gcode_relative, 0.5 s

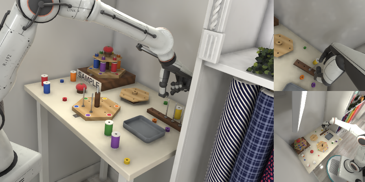R 609 -416 121, 0 -1 -100, 91 -42 1, 8, tips 24 46 154, 25 88 157, 9 62 105, -14 57 94, -30 56 85. Camera -412 -619 587, 86 30 -41, 37 -92 12

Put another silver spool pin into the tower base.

G91 G1 X0.9 Y0.9 Z-17.0 A0.0 B0.0 C0.0 S1.7
M100 (thumb) 0.0 4.5 0.0
M100 (index) 0.0 -4.6 0.1
